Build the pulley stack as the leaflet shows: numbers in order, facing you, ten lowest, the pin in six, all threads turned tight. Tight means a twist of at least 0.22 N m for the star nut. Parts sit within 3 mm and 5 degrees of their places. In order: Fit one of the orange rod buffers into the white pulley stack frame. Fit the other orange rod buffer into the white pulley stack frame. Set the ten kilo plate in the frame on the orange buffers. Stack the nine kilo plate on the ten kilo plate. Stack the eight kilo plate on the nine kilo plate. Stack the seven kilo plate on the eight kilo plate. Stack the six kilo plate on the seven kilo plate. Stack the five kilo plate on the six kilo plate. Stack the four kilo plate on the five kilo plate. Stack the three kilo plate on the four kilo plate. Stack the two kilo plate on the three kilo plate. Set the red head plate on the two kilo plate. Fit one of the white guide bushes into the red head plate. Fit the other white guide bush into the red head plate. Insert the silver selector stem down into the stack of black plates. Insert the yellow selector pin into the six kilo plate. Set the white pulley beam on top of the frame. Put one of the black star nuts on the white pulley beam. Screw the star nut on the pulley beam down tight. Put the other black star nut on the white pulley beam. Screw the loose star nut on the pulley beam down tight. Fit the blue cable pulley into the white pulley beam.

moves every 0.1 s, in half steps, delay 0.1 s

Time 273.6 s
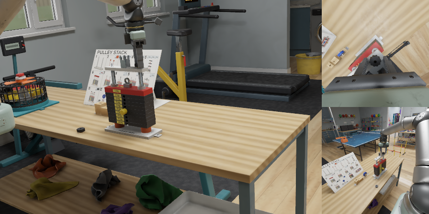C517 R475561596500600500527500404046e403478547

hold
R500500500500500500460
R500500500500500500460
R500500500500500500461
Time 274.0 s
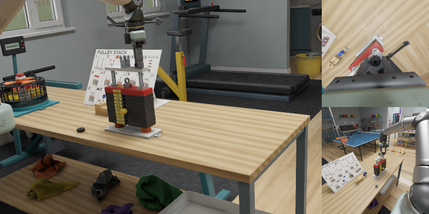C517 R475561596500600500527500404032e403478547

hold
R500500500500504500500
R500500500500526500500
R500500500500552500500
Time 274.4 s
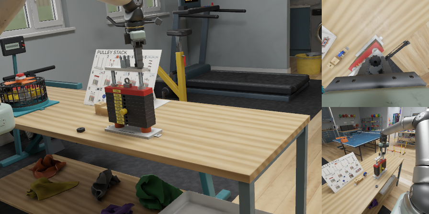C517 R475561596500600500519500402032e403477548

R500500500500578500500
R500500500500598500500
R500500500500608500500e491484522
R500500500500610500500
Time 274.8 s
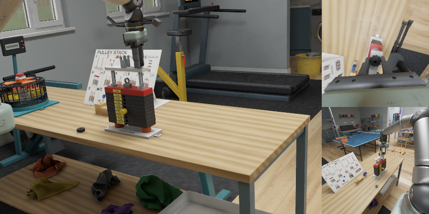C517 R475561596500600500452500413032e401474553

R500500500500608500500
R500500500500608500500
R500500500500610500500
R500500500500610500500
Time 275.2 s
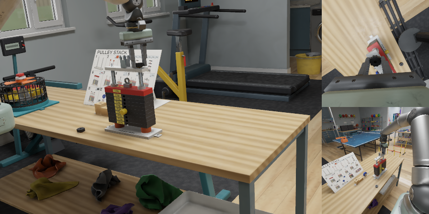C517 R475561596500600500403500477032e399471559

R500500500500610500500
R500500500500610500500
R500500500500608500500e493494521
R502500499500608500500
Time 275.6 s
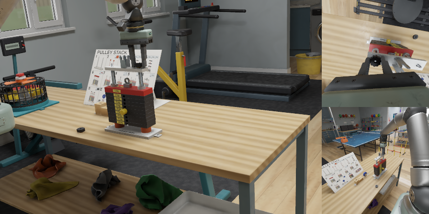C517 R475561596500600500412500547032e397469564

R502500499500610500500
R502500499500610500500
R502500499500610500500
R502500499500610500500
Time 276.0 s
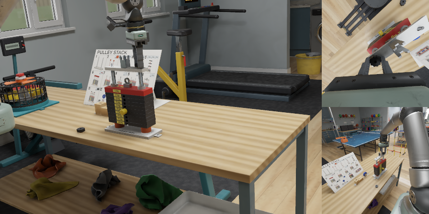C517 R475561596500600500485500599032e395468572

R502500499500608500500
R502500499500608500500e495498521
R502500499500610500500
R502500499500610500500
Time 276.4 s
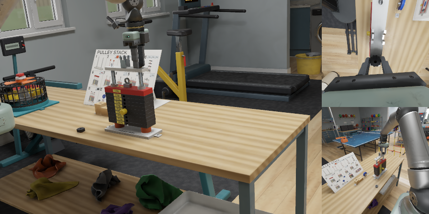C517 R475561596499600500563500578032e394467577

R502500499500610500500
R502500499500610500500
R502500499500610500500
R502500499498608501500
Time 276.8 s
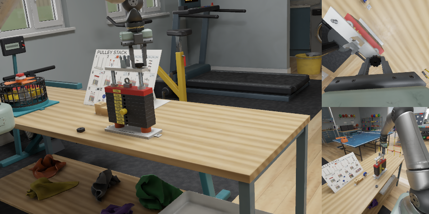C517 R475561596500600501600500506032e393467583

R501500497498608501500e496504522
R502500499500610500500
R501500497500610500500
R500500500500606500500
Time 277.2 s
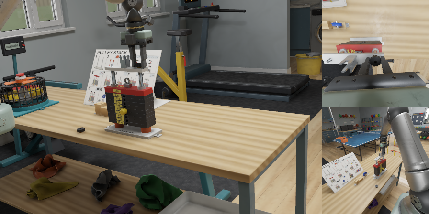C517 R475561596500600500572500430032e392468589

R500500500500588500500
R500500500500566500500
R500500500500536500500
R500500500500512500500
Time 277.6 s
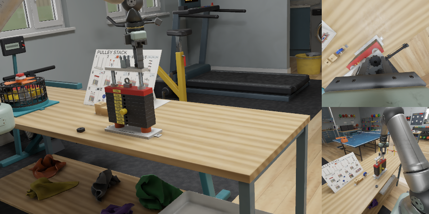C517 R475561596500600500529500404032e391469593

hold
hold
R500498500500500500514
hold
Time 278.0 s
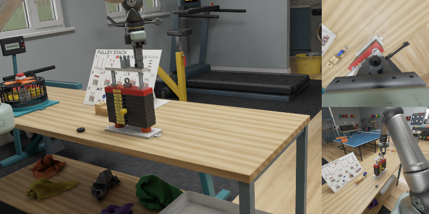C517 R475561596500600500528500404033e391469593

hold
hold
R500500500500486500500
R499500498500462500500
R499502498500434500500
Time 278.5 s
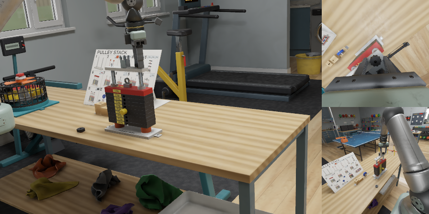C517 R475561596500600500532500405046e391469593

R500502500500408500500e506494472
R500500500500396500500
R502500499500392500500
R501500502500390500500
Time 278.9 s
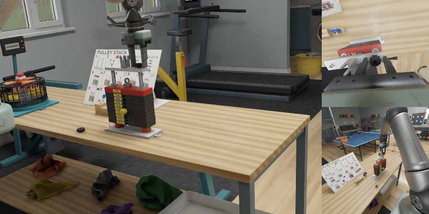C517 R475561596500600500587500452046e392468586

R500500500500390500500
R499500498500390500500
R500500500500390500500e506500468
R500500500500392500500
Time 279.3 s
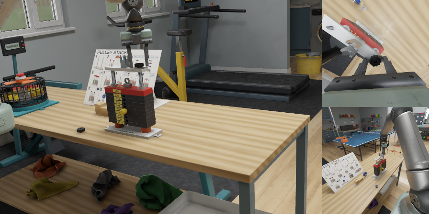C517 R475561596500600500597500523046e393467582

R500498500500392500500
R500500500500390500500
R500500500500390500500
R500500500500390500500
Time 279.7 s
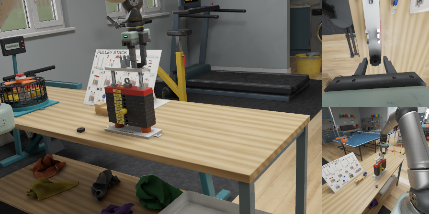C517 R475561596500600500549500587046e394467576

R500500500500390500500
R500502500500392500500e509504469
R500500500500392500500
R500500500500390500500
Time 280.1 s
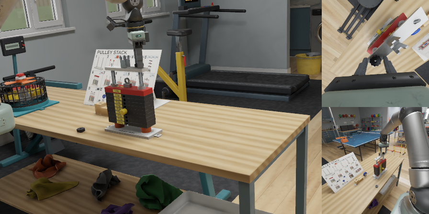C517 R475561596500600500469500595046e396468570

R500500500500390500500
R500500500500392500500
R500500500500392500500
R500500500499390498500e509510469
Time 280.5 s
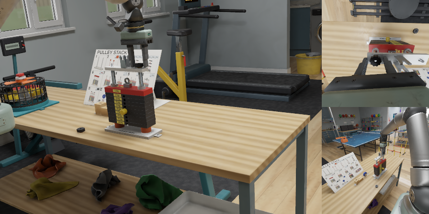C517 R475561596500600500409500541046e397469564

R500500500499390498500
R499502498500390500500
R500500500500390500500
R500500500500392500500
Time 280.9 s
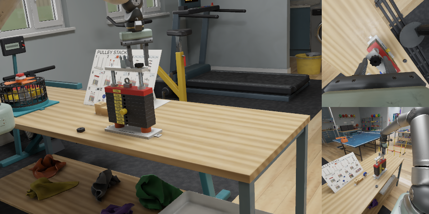C517 R475561596500600500409500460046e399471558

R500500500500392500500
R501500502500390500500e514520466
R500500500500390500500
R502500499500402500500
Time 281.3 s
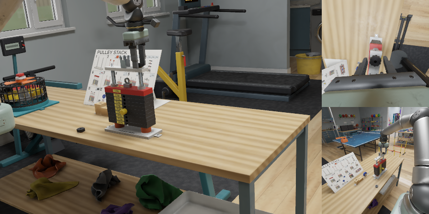C517 R475561596500600500468500405046e402475551

R500502500500422500500
R500502500500450500500
R500500500500478500500
hold
